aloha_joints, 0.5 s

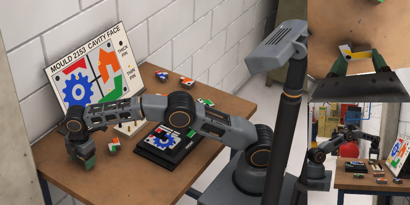R joints -35 54 49 0 78 127, 561 350 30, 0 0 -100, -100 3 0, 65. Torso joints 384. Base. Camera -335 1098 1165, 48 -63 -62, -80 -60 -2
[-0.609, 0.937, 0.849, 0.002, 1.353, 2.212, 0.69, 0.384, 0.000, 0.000, 0.000]

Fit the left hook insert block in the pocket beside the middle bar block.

[-0.599, 0.719, 1.102, 0.005, 1.315, 1.980, 0.58, 0.385, 0.000, 0.000, 0.000]
